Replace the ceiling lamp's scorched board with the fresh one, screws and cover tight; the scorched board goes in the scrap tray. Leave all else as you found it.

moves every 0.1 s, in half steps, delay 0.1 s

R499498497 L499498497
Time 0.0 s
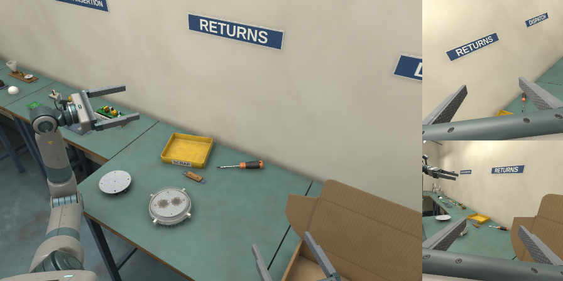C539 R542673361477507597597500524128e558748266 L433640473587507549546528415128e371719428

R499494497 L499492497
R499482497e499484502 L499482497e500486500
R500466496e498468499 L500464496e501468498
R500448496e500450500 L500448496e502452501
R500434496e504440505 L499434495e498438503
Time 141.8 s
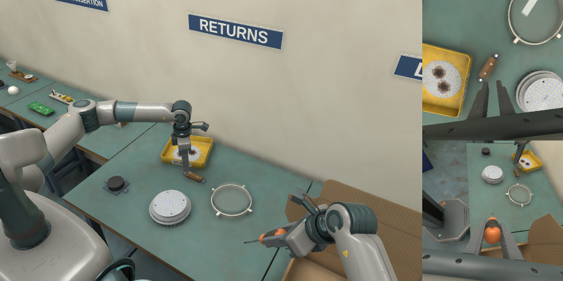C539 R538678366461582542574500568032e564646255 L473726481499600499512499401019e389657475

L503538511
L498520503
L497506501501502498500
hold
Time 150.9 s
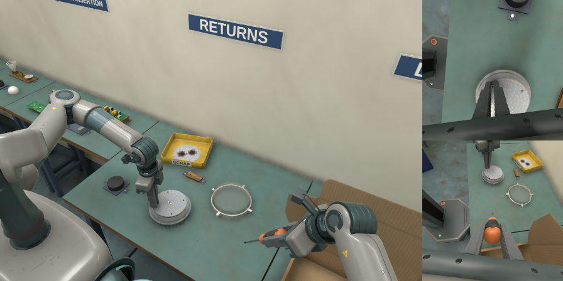C539 R538678366461582542574500568032e564646255 L446732437500600500523500597007e373648477

hold
hold
hold
L497500501501482498500
L498498499501438498500
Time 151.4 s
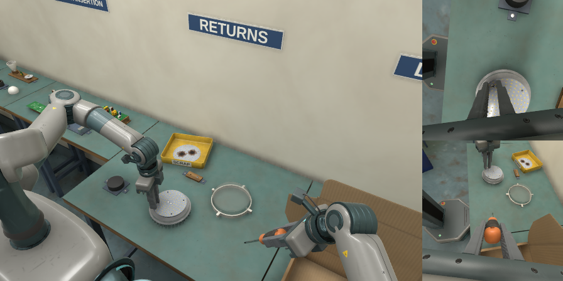C539 R538678366461582542574500568032e564646255 L446732437499600500523500597018e373648477

L498498499501394498500
L498496499498366499500e498514499
L498498499498354499500
L498498499500352500500
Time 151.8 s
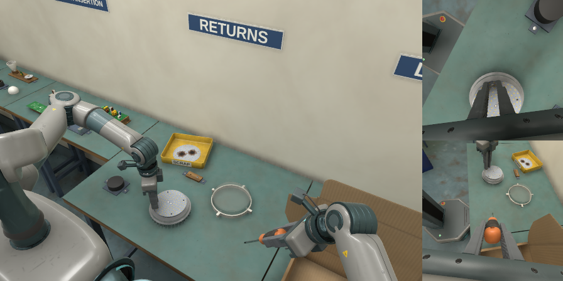C539 R538678366461582542574500568032e564646255 L446732437500600500476500597018e373650477

L498500499500350500500e503512499
L498498499500350500500
L497498498500350500500
L496498500500350500500
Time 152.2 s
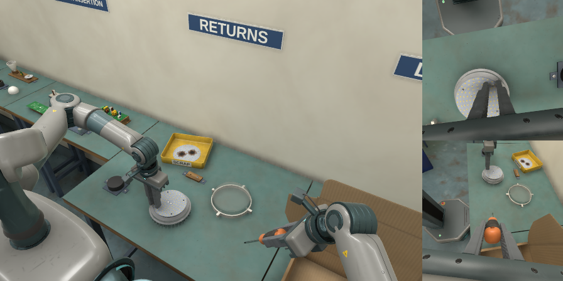C539 R538678366461582542574500568032e564646255 L446732437500600500411500545018e372652477

L496500500500350500500e496516500
L498500499499350497500
L498500499501350498500
L498500499500350500500e497512501
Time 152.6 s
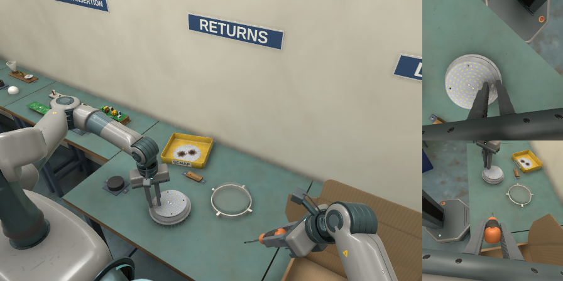C539 R538678366461582542574500568032e564645255 L446732437500600500408500462018e372654477

L497498501500350500500
L498498499500350500500
L498498499500350500500
L498498499500350500500e498518499
